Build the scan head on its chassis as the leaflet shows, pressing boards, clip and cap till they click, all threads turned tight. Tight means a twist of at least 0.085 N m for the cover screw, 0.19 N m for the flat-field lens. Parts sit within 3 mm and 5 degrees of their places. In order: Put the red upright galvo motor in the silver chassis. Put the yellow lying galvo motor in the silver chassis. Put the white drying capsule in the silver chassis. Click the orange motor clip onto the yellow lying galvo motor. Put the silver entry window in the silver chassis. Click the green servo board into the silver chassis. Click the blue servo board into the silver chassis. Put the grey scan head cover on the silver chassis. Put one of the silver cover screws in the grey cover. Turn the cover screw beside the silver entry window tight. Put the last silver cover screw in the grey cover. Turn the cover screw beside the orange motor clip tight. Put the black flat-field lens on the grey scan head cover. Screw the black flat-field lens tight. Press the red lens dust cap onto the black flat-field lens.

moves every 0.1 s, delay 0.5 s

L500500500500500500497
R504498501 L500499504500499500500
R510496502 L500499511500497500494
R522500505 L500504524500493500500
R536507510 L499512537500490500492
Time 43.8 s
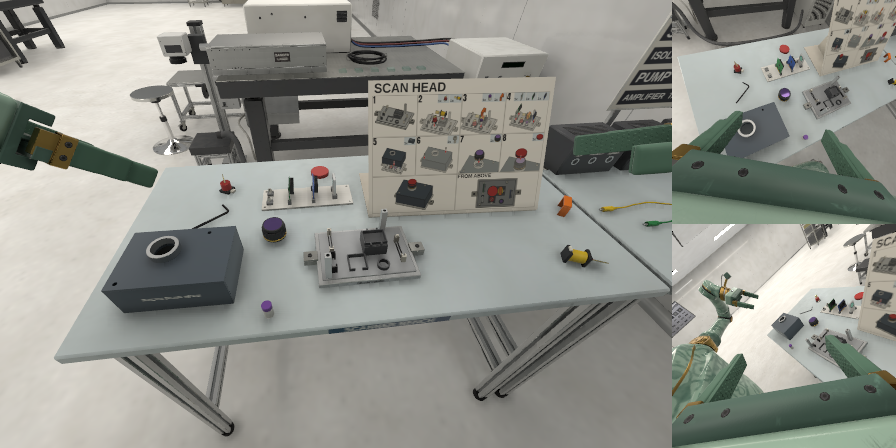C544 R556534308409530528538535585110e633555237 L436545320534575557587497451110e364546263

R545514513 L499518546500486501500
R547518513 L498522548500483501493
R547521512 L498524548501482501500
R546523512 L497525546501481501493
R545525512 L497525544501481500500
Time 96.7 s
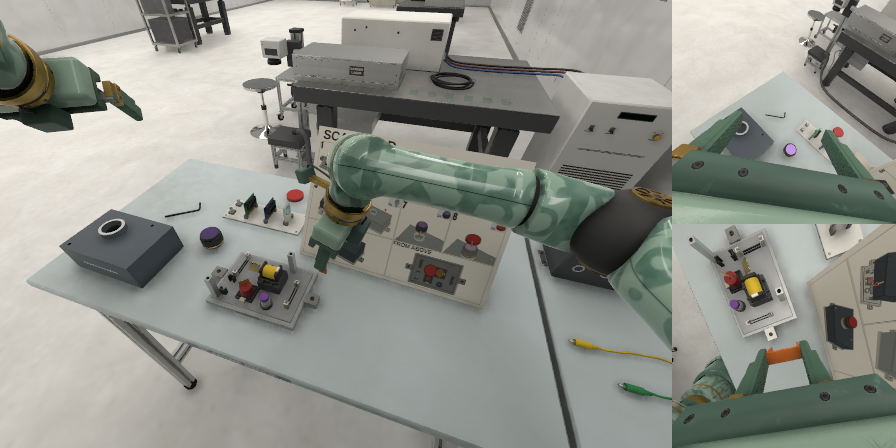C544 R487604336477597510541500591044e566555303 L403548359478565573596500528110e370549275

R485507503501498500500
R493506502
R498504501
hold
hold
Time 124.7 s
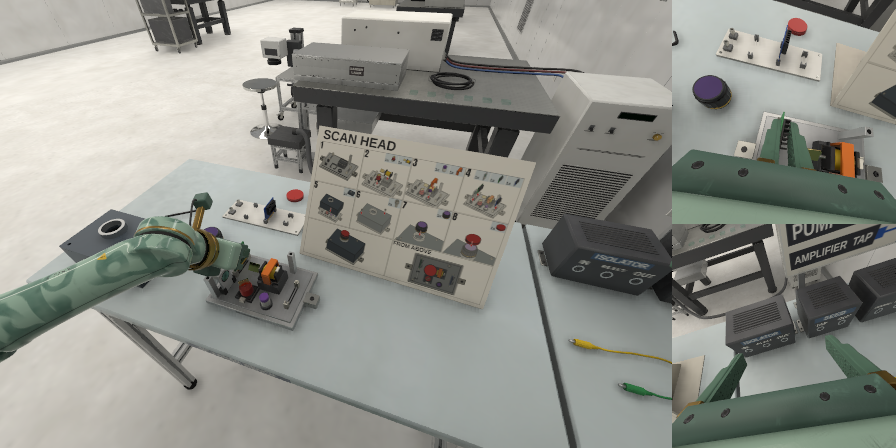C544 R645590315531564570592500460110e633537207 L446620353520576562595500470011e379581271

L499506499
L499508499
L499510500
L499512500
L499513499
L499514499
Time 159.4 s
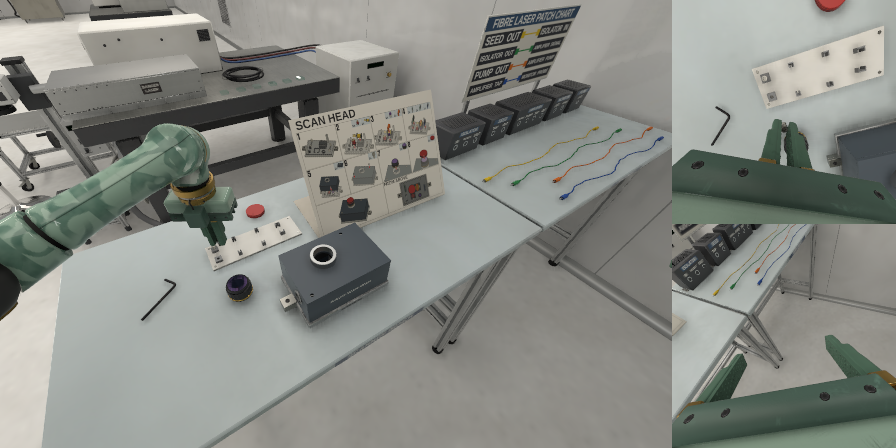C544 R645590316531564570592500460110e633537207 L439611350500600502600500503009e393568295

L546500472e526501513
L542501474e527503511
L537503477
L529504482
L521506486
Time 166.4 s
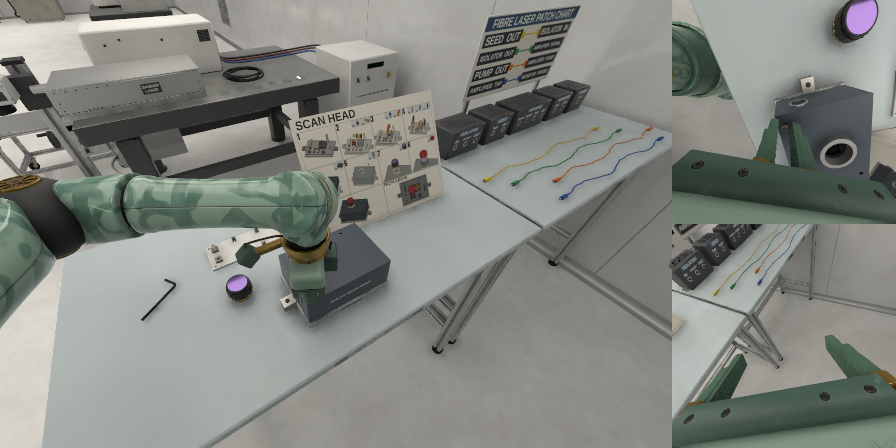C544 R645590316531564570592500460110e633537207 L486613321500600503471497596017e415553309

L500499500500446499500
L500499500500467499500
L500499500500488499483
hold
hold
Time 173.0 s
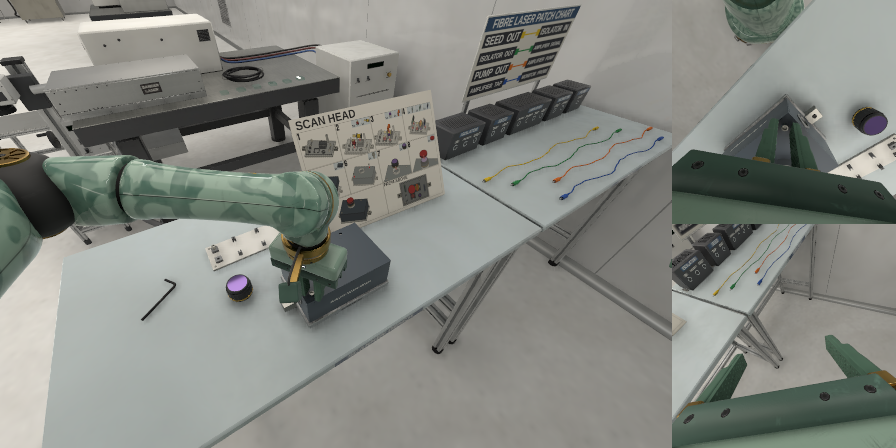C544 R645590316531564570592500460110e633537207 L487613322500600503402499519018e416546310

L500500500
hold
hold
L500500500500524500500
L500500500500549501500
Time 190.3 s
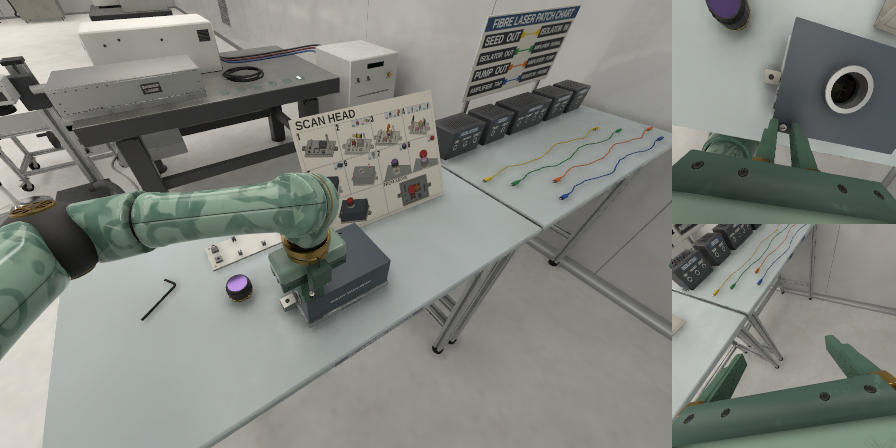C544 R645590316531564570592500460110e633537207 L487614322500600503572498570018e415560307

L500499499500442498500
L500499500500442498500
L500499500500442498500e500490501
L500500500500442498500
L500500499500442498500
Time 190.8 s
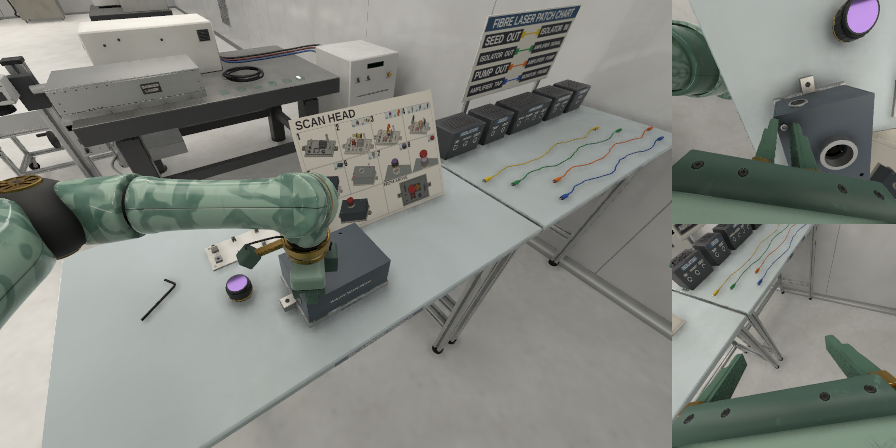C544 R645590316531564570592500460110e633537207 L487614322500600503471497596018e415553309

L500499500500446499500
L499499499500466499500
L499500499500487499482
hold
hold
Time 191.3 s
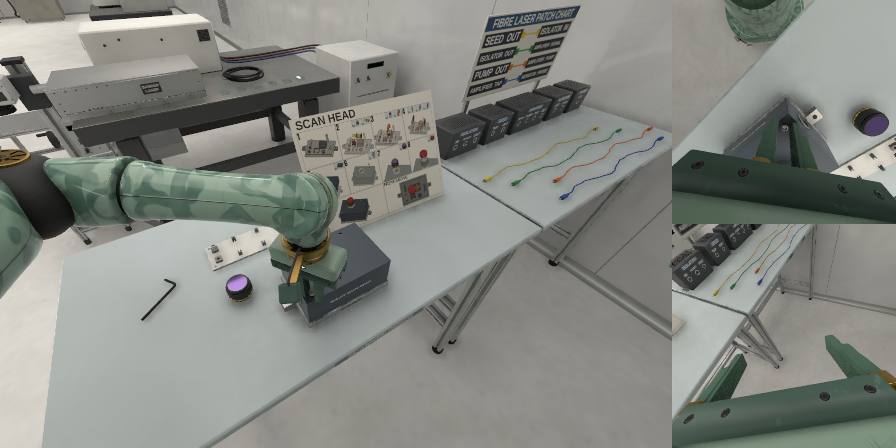C544 R645590316531564570592500460110e633537207 L487614322500600503402499519018e416546310

hold
hold
hold
L500499500500522501500
L500499500500544501500
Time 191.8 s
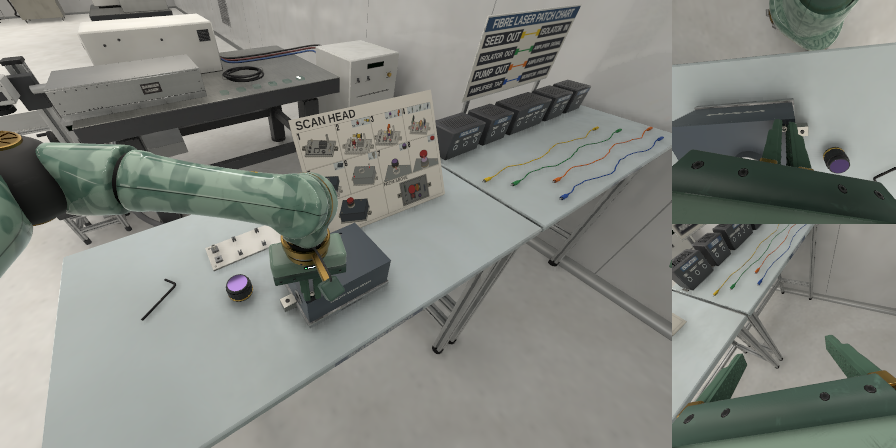C544 R645590316531564570592500460110e633537207 L487614321500600503403501477008e416544310

L500499500500552501500
L500499500500553502500e499515499
L500499500500553502500
L501499500500553501500
L501499500500553501500
L501499500500552501500
L501499500500552502500
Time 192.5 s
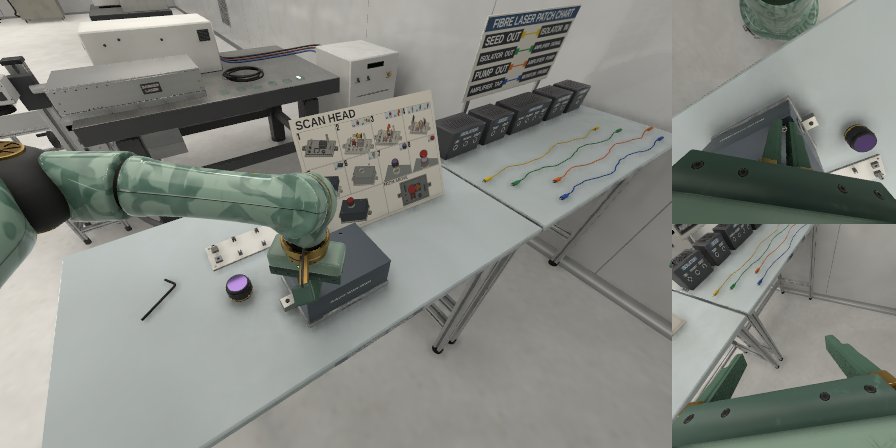C544 R645590315531564570592500460110e633537207 L486614321500600503407499538008e415549309

L501499500500553501500
L501499500500553501500e500515497
L501499500501552501500
L501499500501553501500
L501499500500552501500
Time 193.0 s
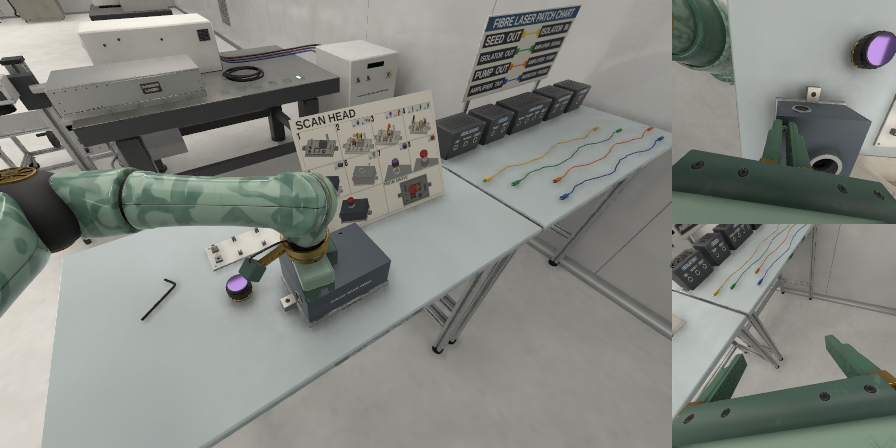C544 R645590315531564570592500460110e633537207 L486614321500600502480498598008e415555308

L501499500500544501500
L500499500500535501500e502511498
L500500500501531501500
L501500500501530501500
L501500500500530500500
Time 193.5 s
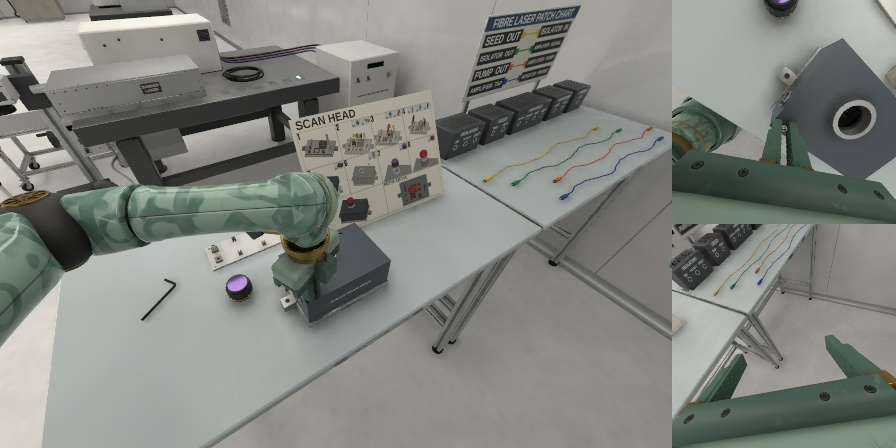C544 R645590316531564570592500460110e633537207 L486614322500600503571498571009e415562307

L501500500499530500500
L501500500500530501500
L501500500500530501500
L501500499500531500500
L501500499500531500500e502511496
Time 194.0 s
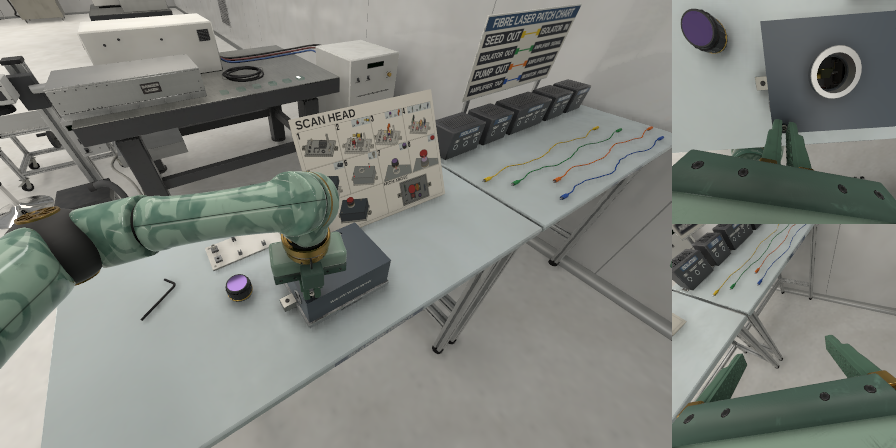C544 R645590315531564570592500460110e633537207 L487613322499600503599500514008e416566306

L501500499500530501500
L501500499500528501500
L500500499500518500500
L500500499
hold
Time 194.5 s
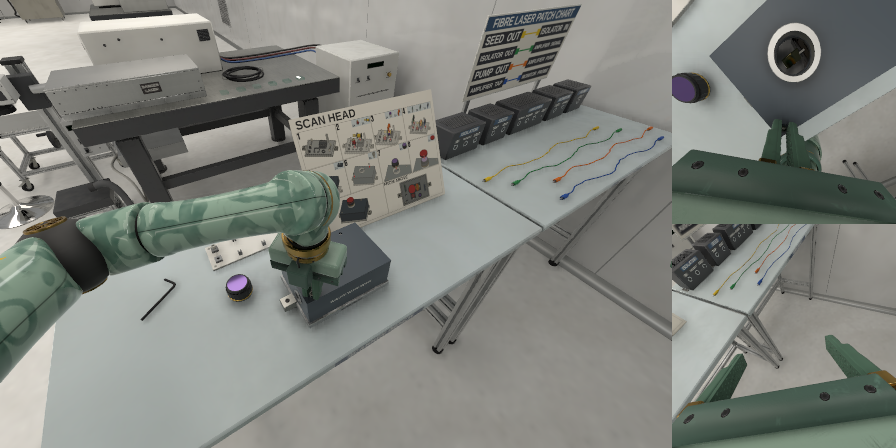C544 R645590315531564570592500460110e633537207 L487613322500600503591501458009e416570305

hold
L500500499500500500511
hold
hold
hold
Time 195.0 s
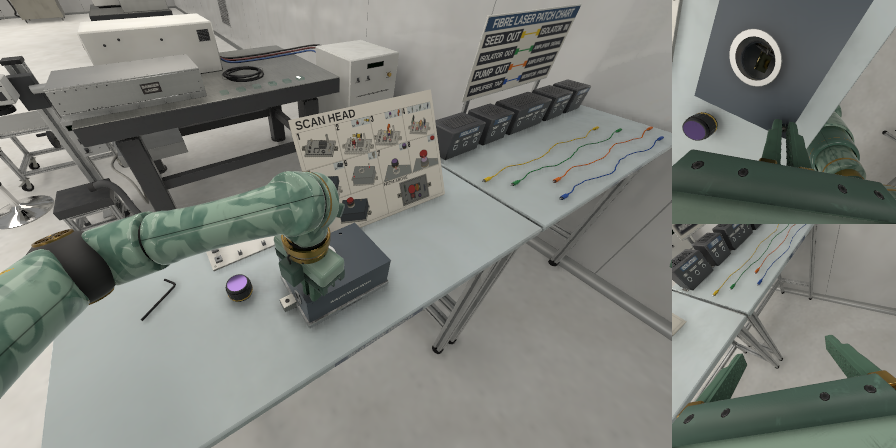C544 R645590315531564570592500460110e633537207 L487614322500600503572502431008e417572304

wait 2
L499493500500499500500
L496486503500498500505
L483486511500495500500
L470489520500492500510
L461493526499488500500e474495492
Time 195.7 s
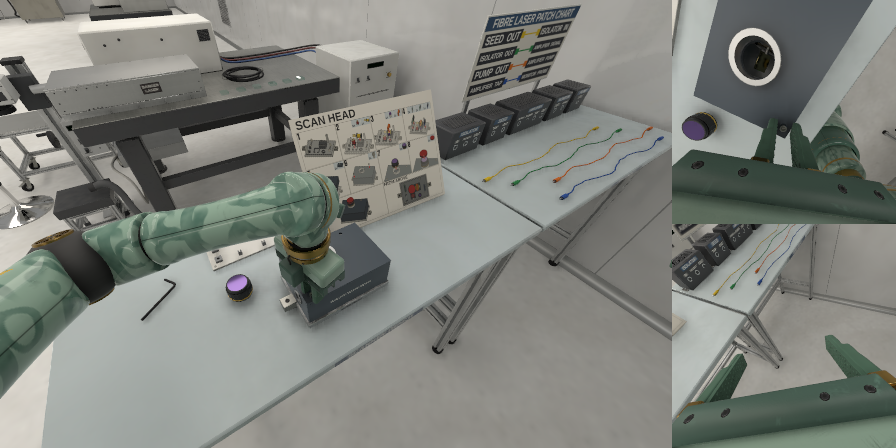C544 R645590315531564570592500460110e633537207 L487614322500600503572502431019e417572304

L457495528499486500505e474497490
L456497529500485500500
L456499529500484500505
L456501530500483500500
L456502530501483500500
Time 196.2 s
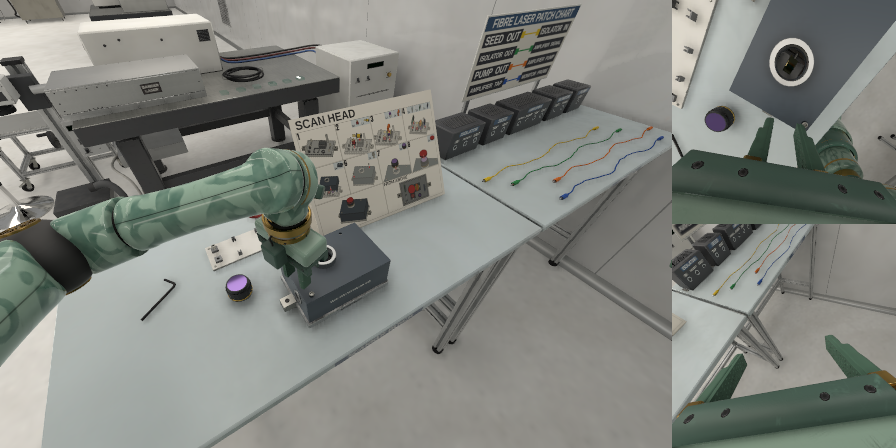C544 R645590315531564570592500460110e633537207 L476608329500600503580502440029e409567303

L456502530501483500500
L457504529500483500500
L458507529500484500500
L459510528501486501503
L465513524501488501500
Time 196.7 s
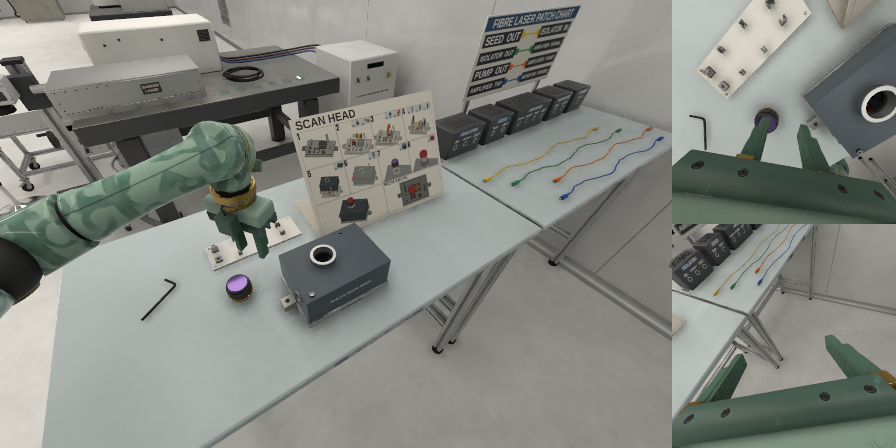C544 R645590316531564570592500460110e633537207 L452608346500600502594501467039e397566298

L472515519501491500500
L482515513501494500500
L490514507501496500503
L496510503501497500503
L499506501
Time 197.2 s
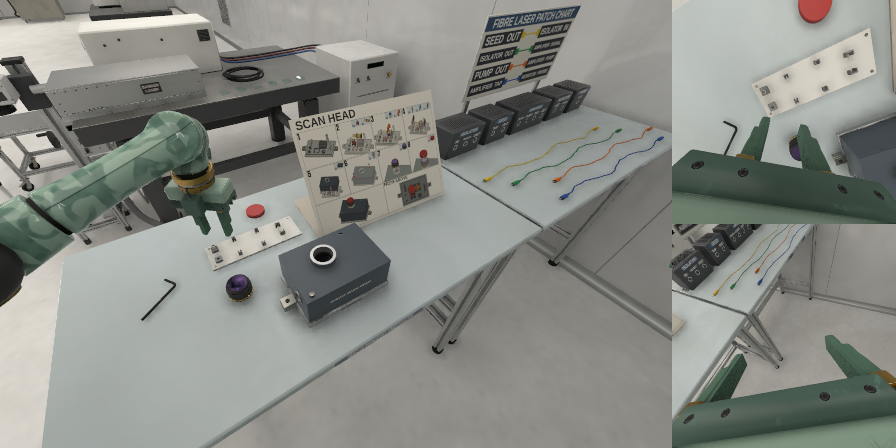C544 R645590316531564570592500460110e633537207 L430612361500600501600500495039e395566296

hold
L500501500
hold
L500500499
hold
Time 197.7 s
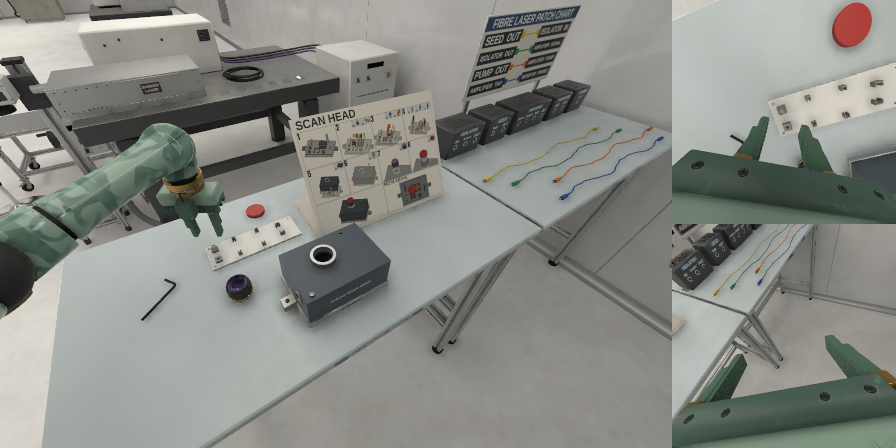C544 R645590316531564570592500460110e633537207 L424619365500600502600500502042e396568296

hold
hold
L498505501500500500493
L497511501499500501484
L497518500
L498521500
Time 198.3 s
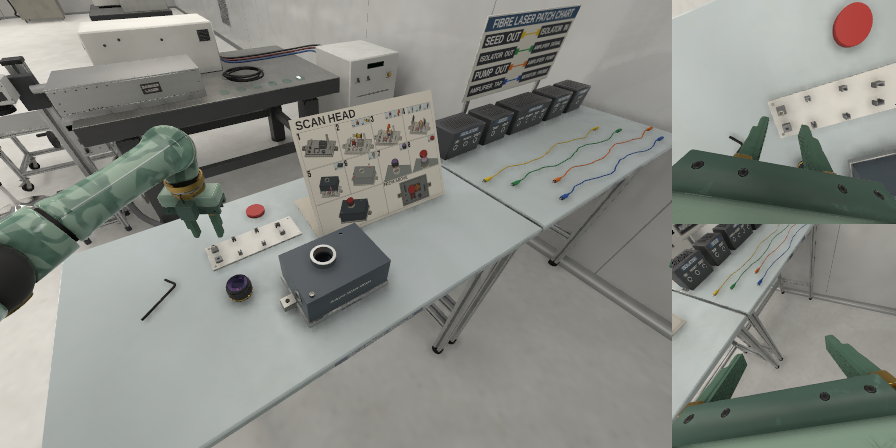C544 R645590316531564570592500460110e633537207 L424619364500600502600500502042e396569296

L499519500
L500514500
L500509500
L500504500
L500502500
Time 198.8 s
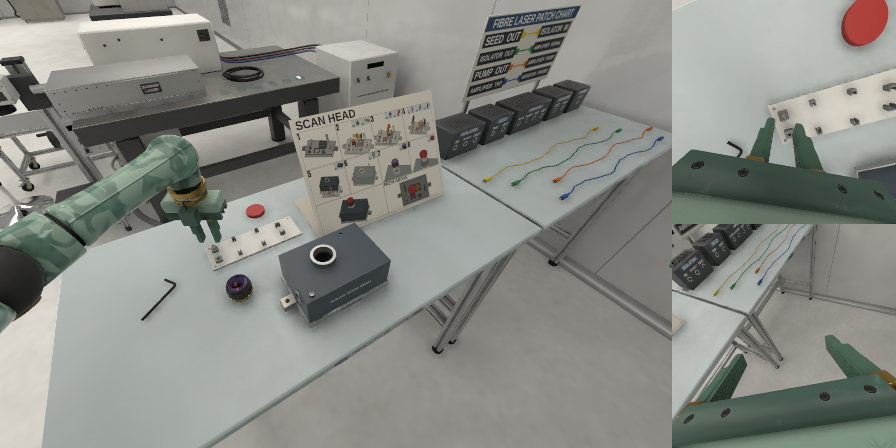C544 R645590316531564570592500460110e633537207 L423626365499600501600501502026e398571296

hold
hold
hold
hold
L500500499500499500474
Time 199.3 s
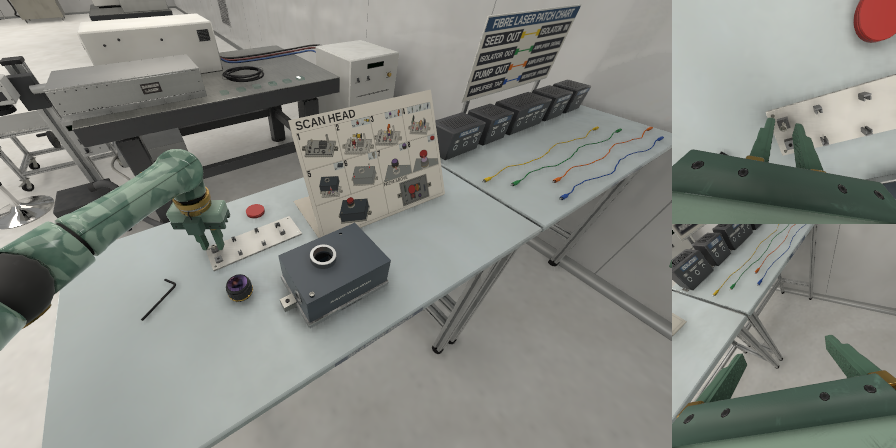C544 R645590316531564570592500460110e633537207 L423631365499600501600501502026e399574296

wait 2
L499499500
L499495500
L500489500
L502480499
L505470499
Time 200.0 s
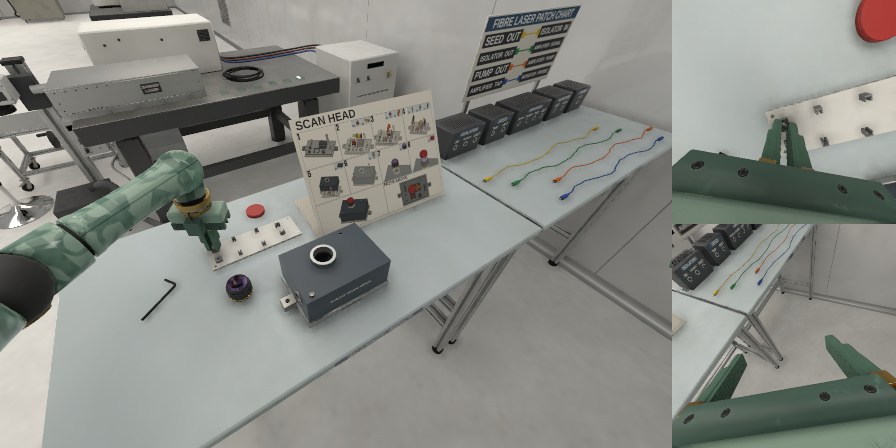C544 R645590316531564570592500460110e633537207 L423631365499600501600501503009e399574296

L514465499
L526465498
L538470498
L545476498499501499500
L549482497
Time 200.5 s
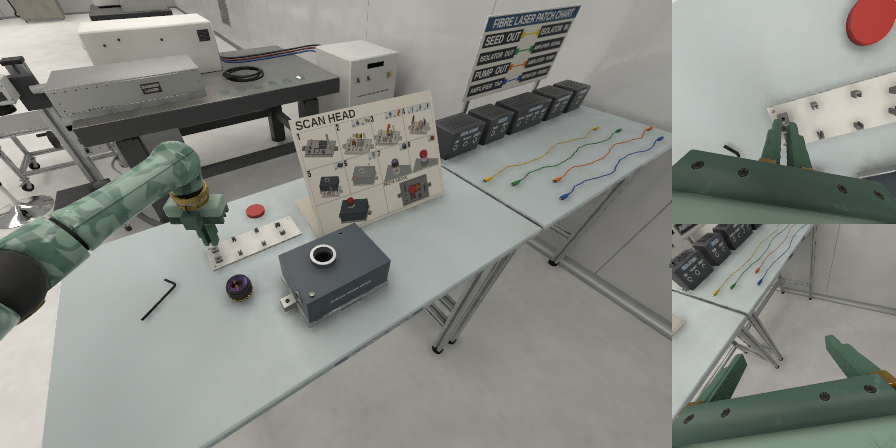C544 R645590316531564570592500460110e633537207 L424623365499600502600501503009e398570296

L551487497
L552491497
L552494497
L552496497
L552497497
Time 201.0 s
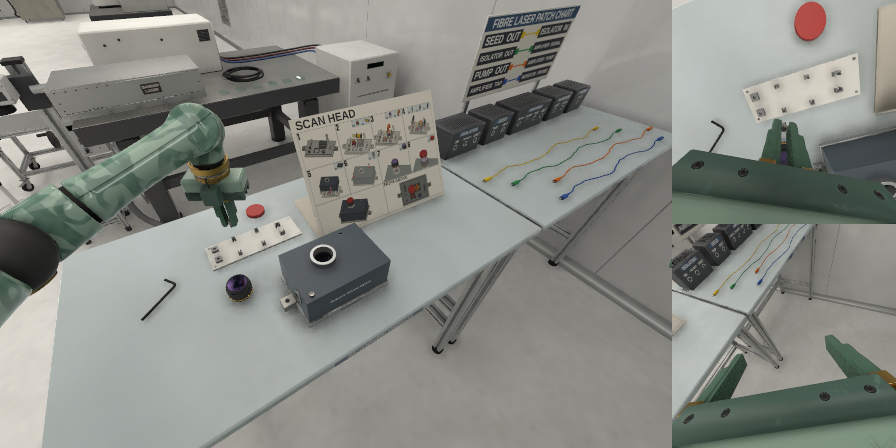C544 R645590316531564570591500460110e633537207 L444608364500600501600500502009e405564303

L551498497499500499500
L551500497
L547502498
L541504498
L532504498
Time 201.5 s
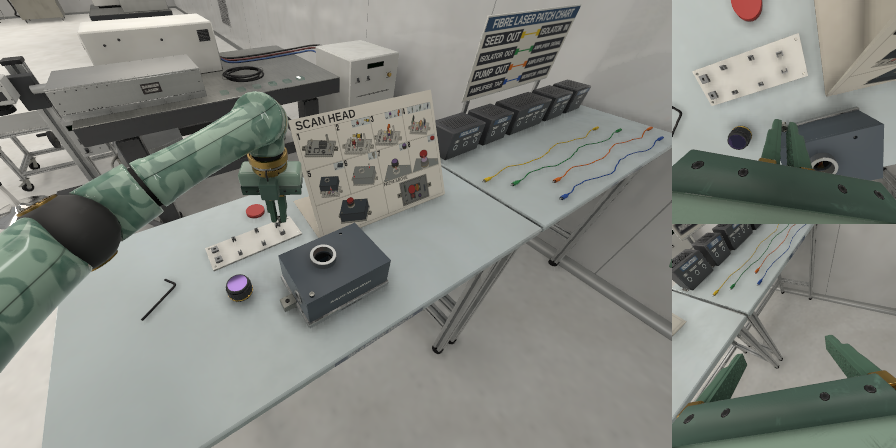C544 R645590316531564570591500460110e633537207 L472605362500600500600500502009e424561309

L523505499
L515505499
L507504499
L503502500
L500501500
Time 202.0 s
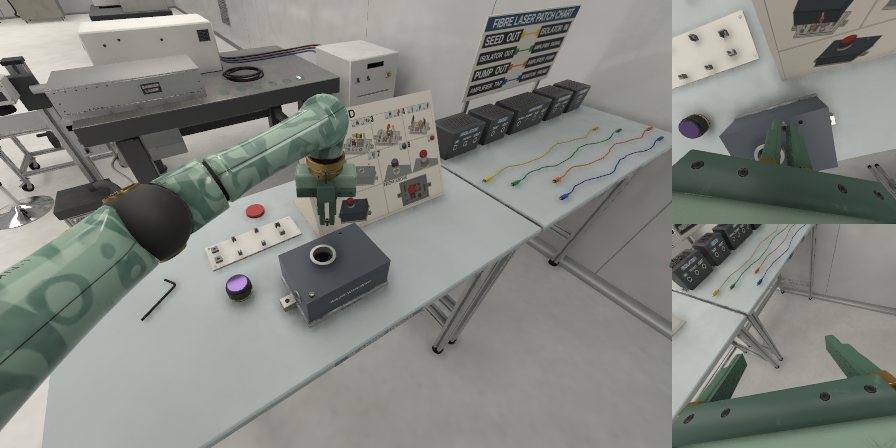C544 R645590316531564570591500460110e633537207 L496607361500600499600500502009e444559310

hold
hold
L500500500
hold
hold
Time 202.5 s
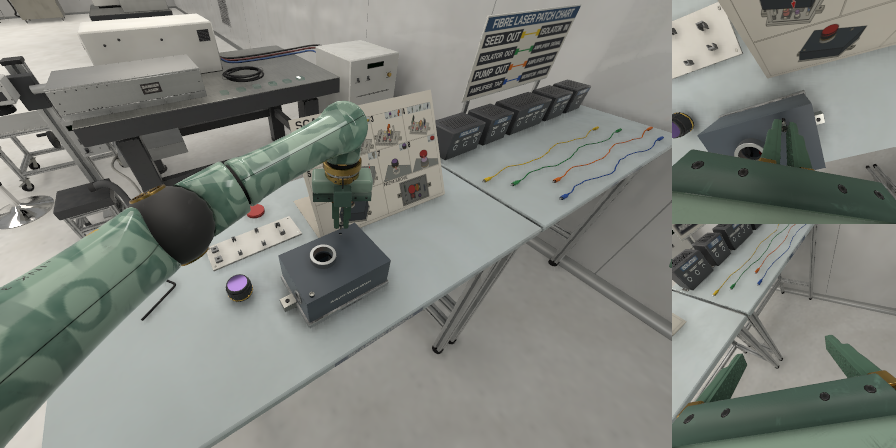C544 R645590316531564570592500460110e633537207 L500609361500600499600500502009e449560310

hold
L499502498502500500500
L499505498
L499507498501500500500
L500507499
L500506500
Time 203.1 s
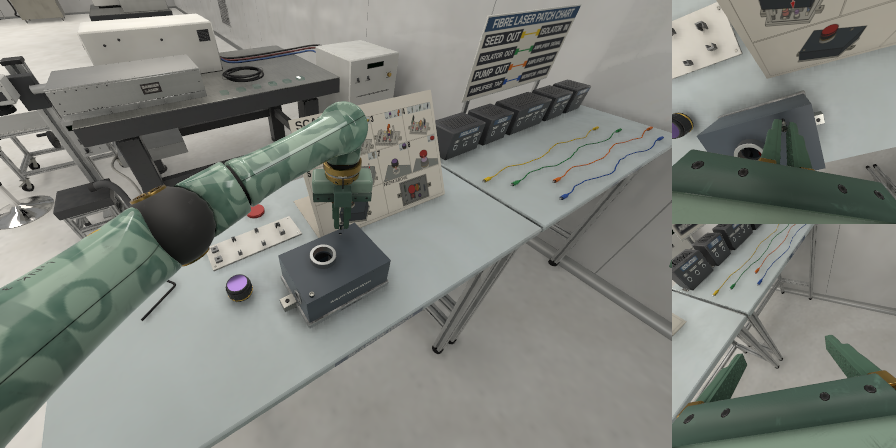C544 R645590316531564570592500460110e633537207 L500609361500600499600500502009e449560310

L500504500
L500502499
hold
hold
hold
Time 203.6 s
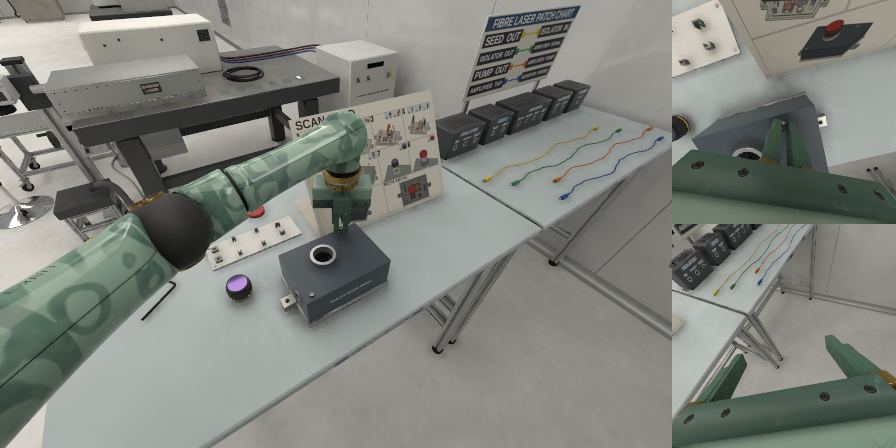C544 R645590316531564570592500460110e633537207 L500612361500600501600500502009e448562309

L500501500
L500503500
L500503500
L499504500
hold
hold
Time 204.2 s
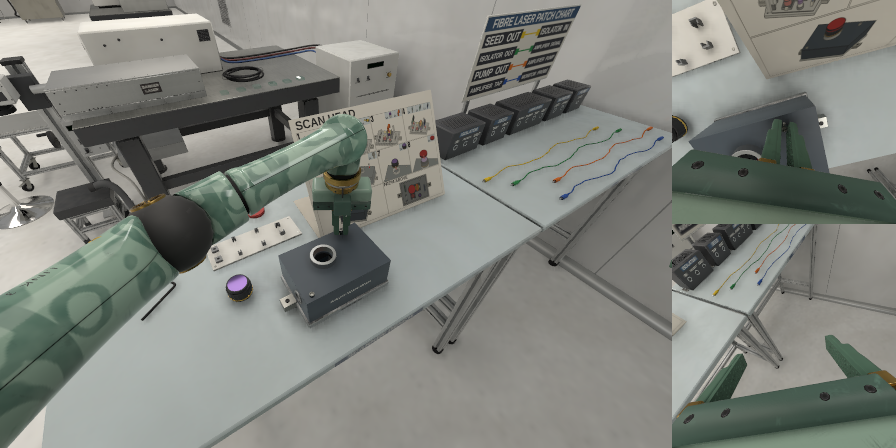C544 R645590316531564570592500460110e633537207 L500613361500600501600500502009e448563309

L500504500500523501500
L500504500500545502500
L500504499500553502500
L500504499499554501500
L500503500499555501500
L500503500499551501500
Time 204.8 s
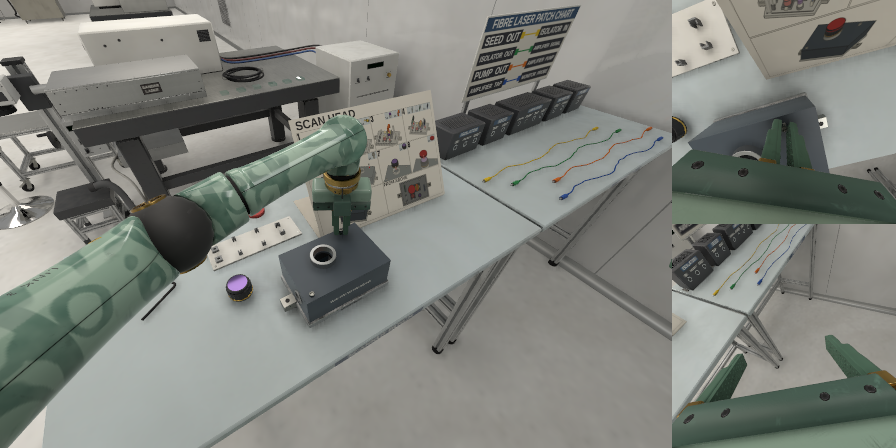C544 R645590316531564570592500460110e633537207 L500613361500600502599500489009e448563309

L500503499500532500500
L500503499500512500500
hold
hold
L500501500
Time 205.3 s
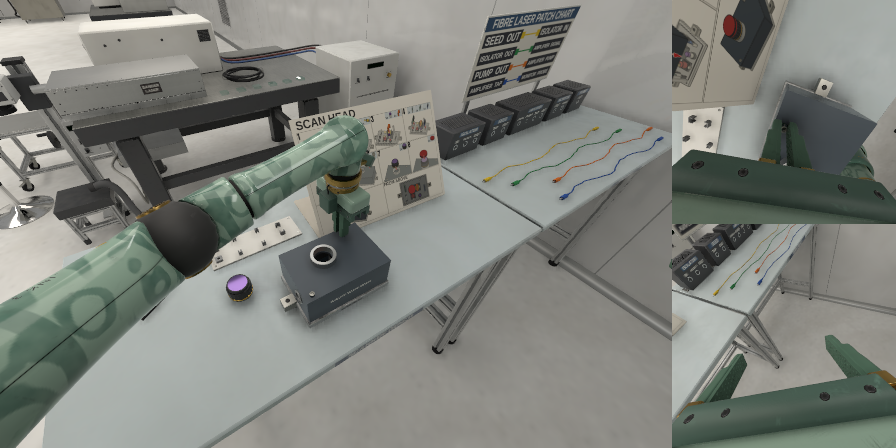C544 R645590316531564570592500460110e633537207 L500614361499600502547502412009e449565309

L500499500
L500498500
L500497500
hold
hold
hold
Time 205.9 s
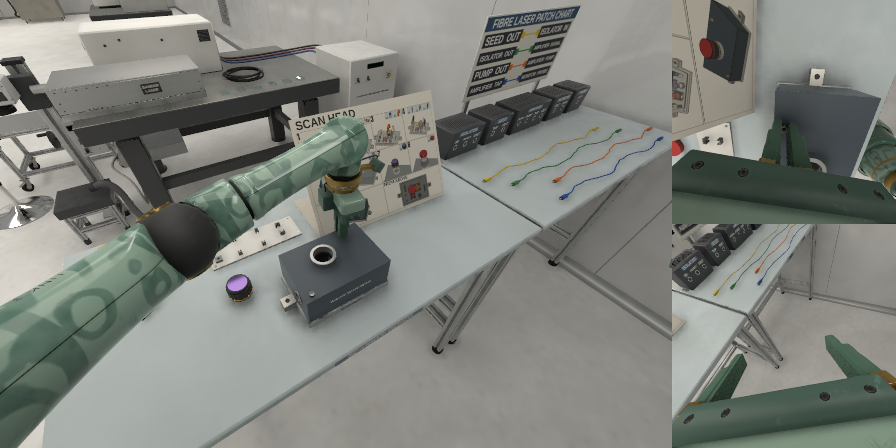C544 R645590316531564570592500460110e633537207 L500613361499600502537502407009e449565308

L500501499
L500502499
L500503500
L500502500
hold
hold
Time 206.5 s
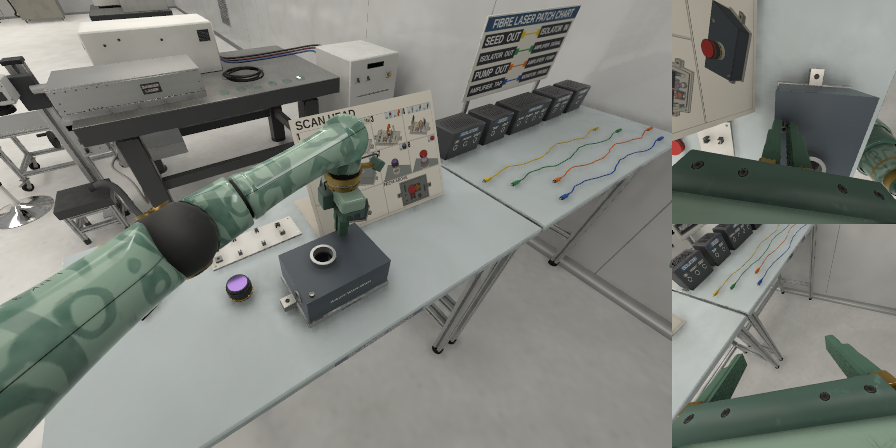C544 R645590316531564570592500460110e633537207 L500613361499600502537502407009e449565308

L501503500
L502504501
L501504501
L500504501
L498504501
L497504500
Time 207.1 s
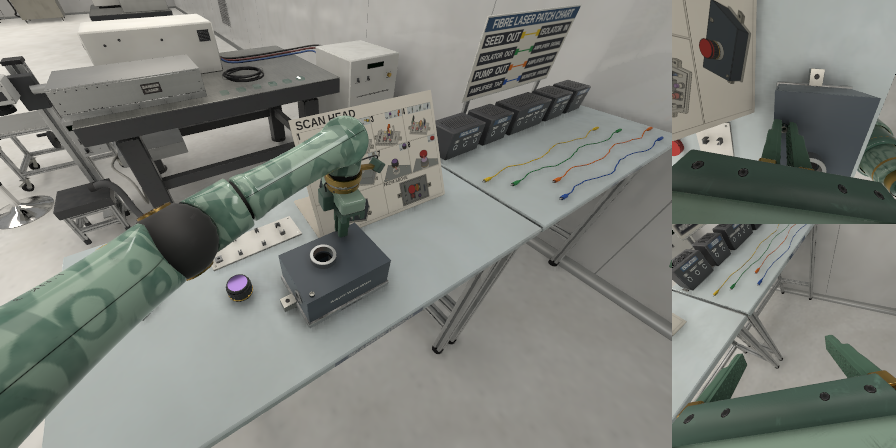C544 R645590316531564570592500460110e633537207 L500614361499600502537502407009e449565308

L498504498
L499504497
L500504497
L502504498
L503503500
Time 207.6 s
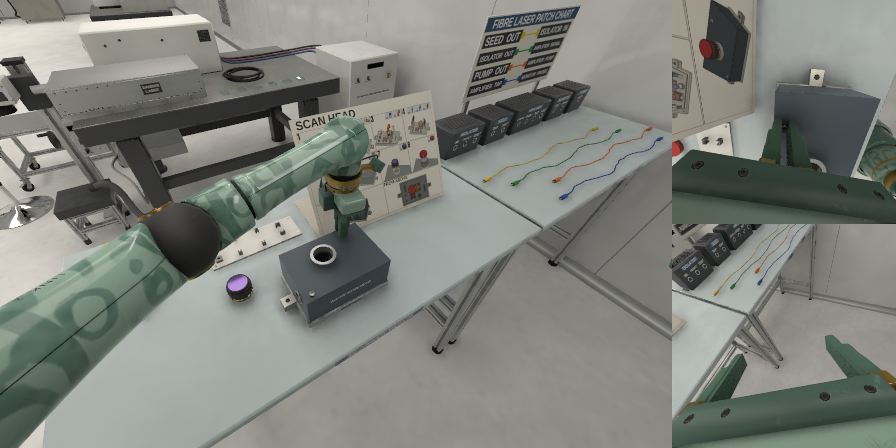C544 R645590316531564570592500460110e633537207 L500614361500600502537502407009e449565309

hold
L501503501
L499503500
hold
hold
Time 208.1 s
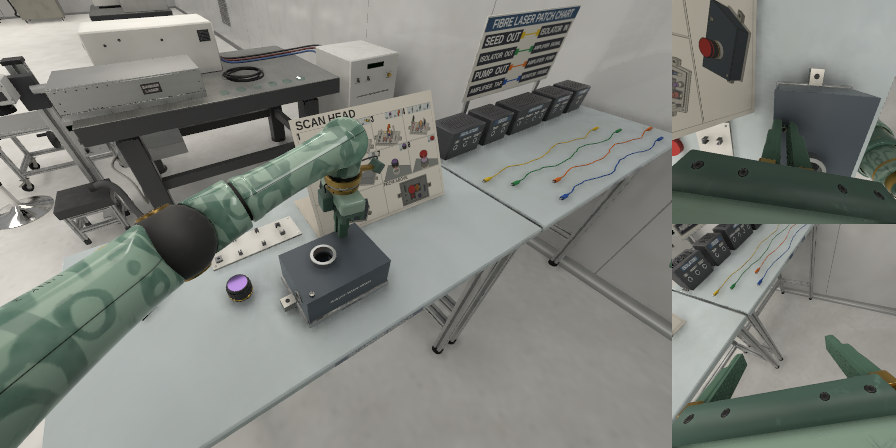C544 R645590316531564570592500460110e633537207 L500614360499600502537503407009e450565308

L499502500
L499500500500500500510
L499500500500500500508
hold
hold
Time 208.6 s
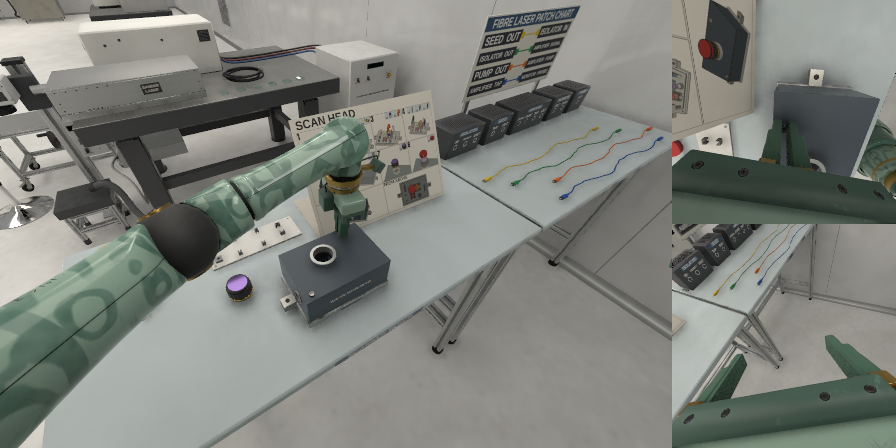C544 R645590316531564570592500460110e633537207 L500614361500600502537502407009e449565308

L500499499500496500500
L500499500500476499500
L500498500500455499500
L500498500500444499500
L500498499500442499500
L500499499500441499500e496494502
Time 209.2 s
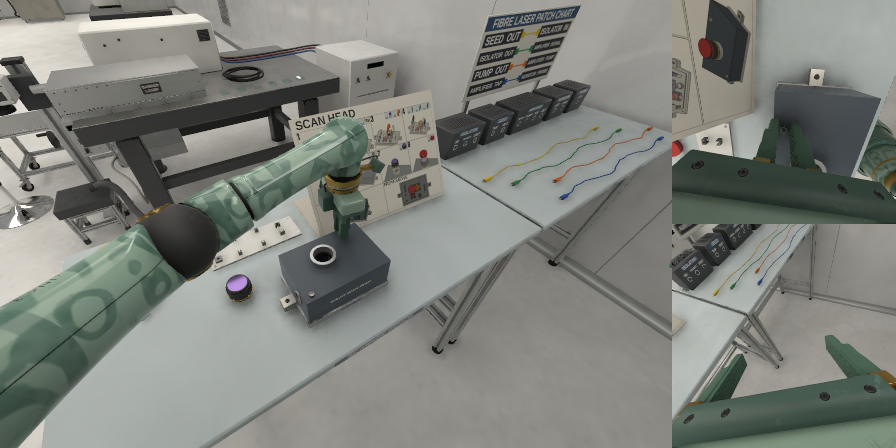C544 R645590316531564570592500460110e633537207 L500614360500600502538502408017e449565308

L499499500501441499500
L500499500501442499500
L500499499500442499500
L500499499500442498500
L500499500500442499500
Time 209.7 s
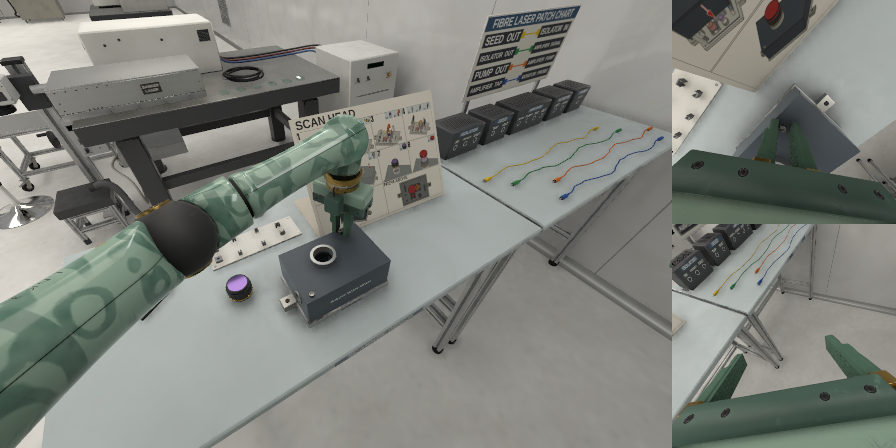C544 R645590316531564570592500460110e633537207 L500613360500600501596501471017e448563309

L499500500500442499500
L500500499500442499500
L500500499500441499500
L500499500501441499500
L499499500501442499500e497492502
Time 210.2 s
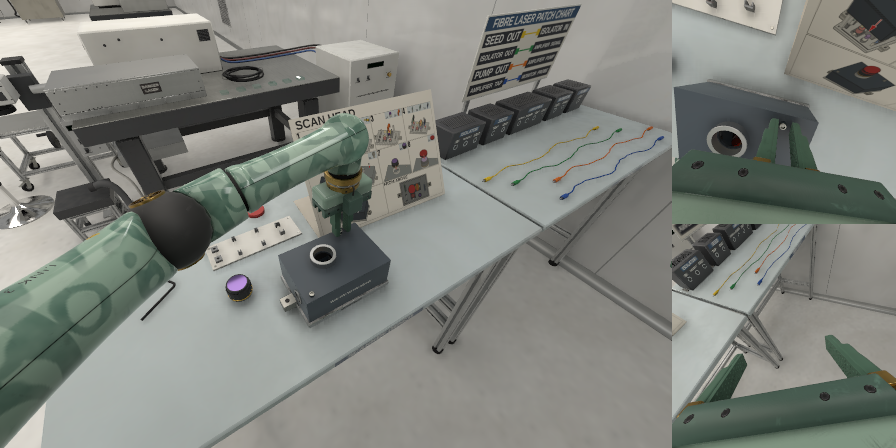C544 R645590315531564570592500460110e633537207 L500613360500600502570499571017e447561310

L499500499500442498500
L499500499500442498500
L500499499500442499500
L500499500500442499500
L501500499500442499500
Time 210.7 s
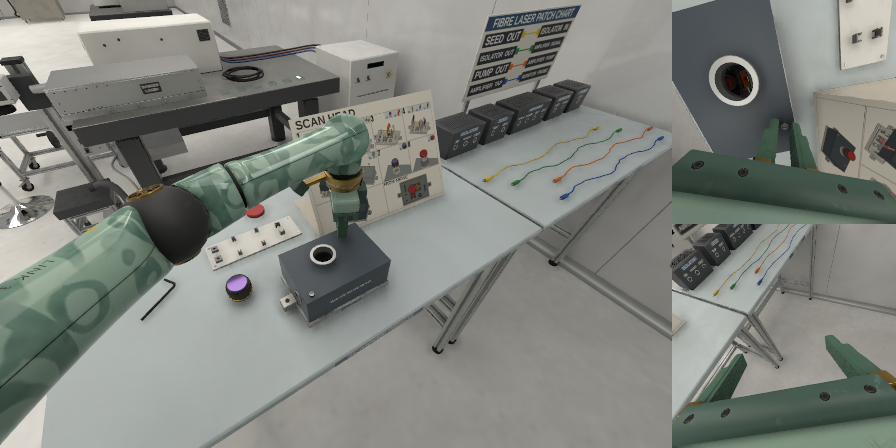C544 R645590315531564570592500460110e633537207 L500613361499600502469498595017e447558310

L500500499500442499500
L500499500501442498500
L499499500501442498500
L499500499500445499500
L500500499500466499500
